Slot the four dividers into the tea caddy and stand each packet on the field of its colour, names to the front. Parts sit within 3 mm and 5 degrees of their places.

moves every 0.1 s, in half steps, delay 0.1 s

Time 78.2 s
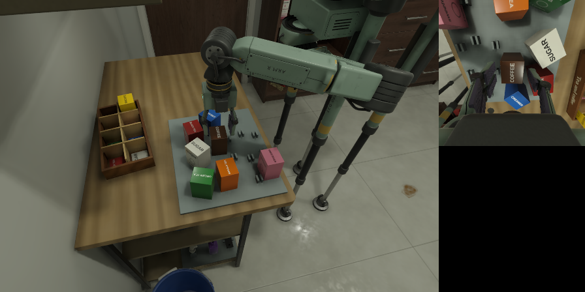C550 R499626373500600500401500484063e587579357

R498512500
R498526500
R498532502
R498528502
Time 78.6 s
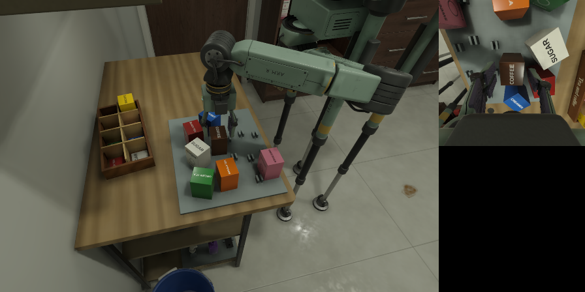C550 R499629373500600500401500484063e587580357

R500516500
hold
R500500500
R500500500500500500485
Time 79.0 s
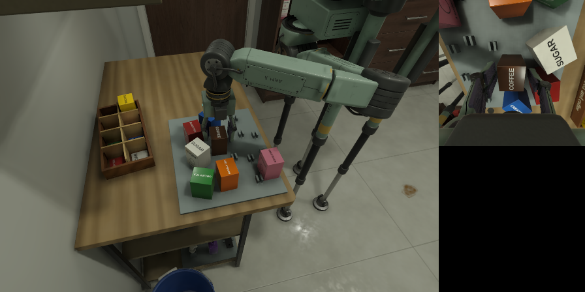C550 R499633373500600500401500484063e587582356

hold
hold
hold
hold
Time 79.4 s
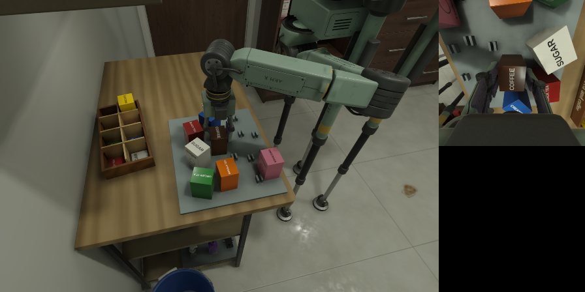C550 R499633373500600500401500484049e587582356

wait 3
R500480500
R500454500
R500428500
R498412502500498500500
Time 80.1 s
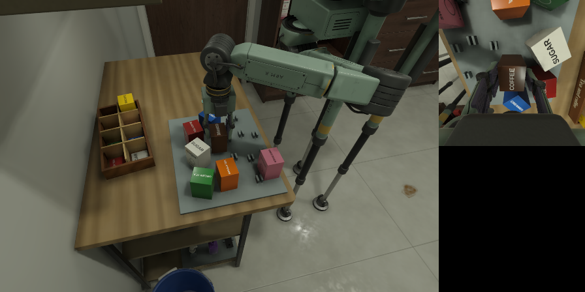C550 R499628373500600500401500484049e587580357

R486410505500488500500e479444515
R469420511500474500500e463444514
R449448520500452500500e440470501
R435476525500434498500e422490492
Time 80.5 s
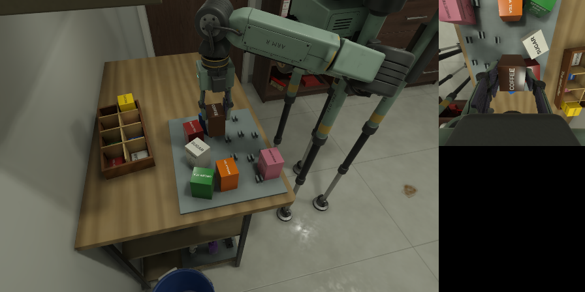C550 R494607375500600500405500470049e578568359

R427494529500430500500e420492496
R427500529498428500500e426482505
R427502529500426500500e424492505
R427502529500426502500e428490509
